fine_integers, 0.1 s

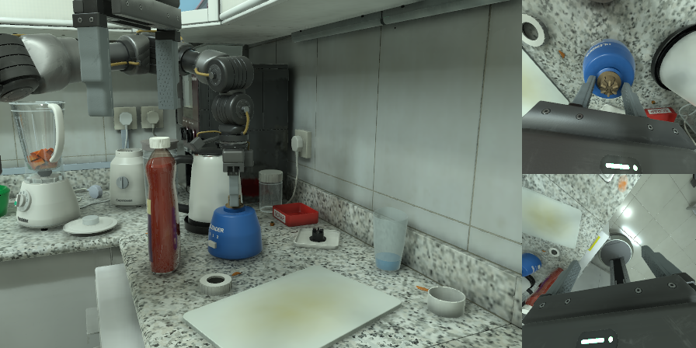R 526 -20 381, 0 0 -100, 0 -100 0, 110. L 421 537 134, 0 0 -100, -33 94 0, 48. Base. Camera 771 -411 397, -28 94 -20, 96 29 0
52626,-1967,38118,31410,1,-4,11000,42079,53730,13421,-5322,30952,59,4789,0,0,0

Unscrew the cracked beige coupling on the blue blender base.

52648,-1982,38118,31413,1,-3,11000,42177,53680,13486,-5333,30946,56,790,4,0,0
